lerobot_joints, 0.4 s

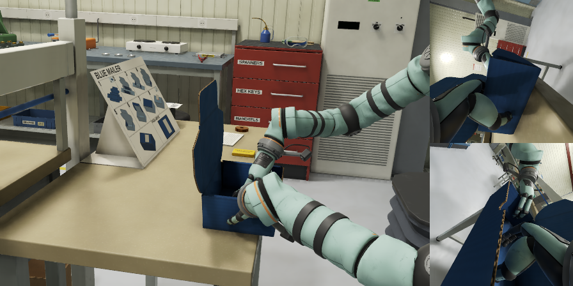R joints 45 36 -45 102 69 -69 2, 495 -56 815, 21 -5 -98, 34 94 3, 49, tips 10 7 104, 16 69 105, 4 69 105. L joints 34 39 -34 97 92 -43 -60, 525 80 834, 53 -31 -79, 1 94 -35, 14, tips 13 -27 103, 18 -52 105, 3 -54 105. Torso joints 231. Base. Camera 427 947 1255, 15 -94 -29, -98 -17 4
{"right_j1.pos": 44.7, "right_j2.pos": 35.8, "right_j3.pos": -44.6, "right_j4.pos": 101.8, "right_j5.pos": 68.8, "right_j6.pos": -69.4, "right_j7.pos": 2.1, "right_grip.pos": 61, "right_thumb_x.pos": 9.9, "right_thumb_y.pos": 7.3, "right_thumb_z.pos": 103.6, "right_index_x.pos": 16.3, "right_index_y.pos": 68.6, "right_index_z.pos": 105.0, "right_middle_x.pos": 3.7, "right_middle_y.pos": 68.9, "right_middle_z.pos": 105.0, "left_j1.pos": 33.9, "left_j2.pos": 39.1, "left_j3.pos": -34.2, "left_j4.pos": 97.2, "left_j5.pos": 91.9, "left_j6.pos": -43.0, "left_j7.pos": -60.3, "left_grip.pos": 17, "left_thumb_x.pos": 13.0, "left_thumb_y.pos": -26.8, "left_thumb_z.pos": 102.9, "left_index_x.pos": 17.8, "left_index_y.pos": -52.3, "left_index_z.pos": 104.5, "left_middle_x.pos": 3.4, "left_middle_y.pos": -53.6, "left_middle_z.pos": 105.5, "t1.pos": 230.7, "forward.pos": 0.0, "left.pos": 0.0, "turn_left.pos": 0.0}

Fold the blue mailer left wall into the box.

{"right_j1.pos": 44.1, "right_j2.pos": 35.3, "right_j3.pos": -45.1, "right_j4.pos": 100.0, "right_j5.pos": 68.2, "right_j6.pos": -68.3, "right_j7.pos": 0.6, "right_grip.pos": 58, "right_thumb_x.pos": 12.9, "right_thumb_y.pos": 10.1, "right_thumb_z.pos": 104.6, "right_index_x.pos": 17.4, "right_index_y.pos": 68.7, "right_index_z.pos": 105.6, "right_middle_x.pos": 3.7, "right_middle_y.pos": 68.8, "right_middle_z.pos": 104.9, "left_j1.pos": 34.0, "left_j2.pos": 39.1, "left_j3.pos": -34.0, "left_j4.pos": 97.0, "left_j5.pos": 92.5, "left_j6.pos": -42.9, "left_j7.pos": -60.6, "left_grip.pos": 0, "left_thumb_x.pos": 17.1, "left_thumb_y.pos": -53.5, "left_thumb_z.pos": 90.7, "left_index_x.pos": 16.7, "left_index_y.pos": -33.8, "left_index_z.pos": 97.3, "left_middle_x.pos": 4.2, "left_middle_y.pos": -38.1, "left_middle_z.pos": 99.4, "t1.pos": 230.0, "forward.pos": 0.0, "left.pos": -0.1, "turn_left.pos": 0.0}
